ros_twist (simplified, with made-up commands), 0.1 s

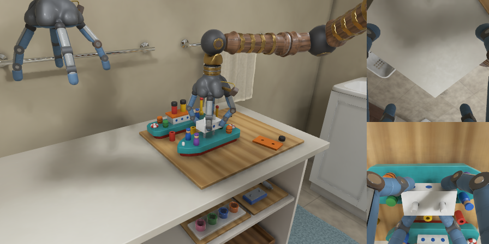R 569 -32 112, -1 0 -100, 67 74 0, 69, tips 0 -44 178, 44 -1 178, -2 45 178, -45 1 178. L 639 414 347, 0 0 -100, 0 -100 0, 195, tips 0 110 179, 110 0 179, 0 -110 179, -110 0 179. Camera -105 504 501, 77 -48 -42, -53 -85 0

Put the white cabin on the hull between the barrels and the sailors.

right_twist: {linear: {x: -0.002, y: -0.004, z: -0.090}, angular: {x: 0.00, y: 0.00, z: 0.00}}
right_gripper: {position: 0.053}
right_thumb: {thumb_x: 0.000, thumb_y: 0.000, thumb_z: 0.000}
right_index: {index_x: 0.000, index_y: 0.000, index_z: 0.000}
right_middle: {middle_x: 0.000, middle_y: 0.000, middle_z: 0.000}
right_ring: {ring_x: 0.000, ring_y: 0.000, ring_z: 0.000}
left_twist: {linear: {x: 0.000, y: 0.000, z: 0.000}, angular: {x: 0.00, y: 0.00, z: 0.00}}
left_gripper: {position: 0.195}
left_thumb: {thumb_x: 0.000, thumb_y: 0.000, thumb_z: 0.000}
left_index: {index_x: 0.000, index_y: 0.000, index_z: 0.000}
left_middle: {middle_x: 0.000, middle_y: 0.000, middle_z: 0.000}
left_ring: {ring_x: 0.000, ring_y: 0.000, ring_z: 0.000}
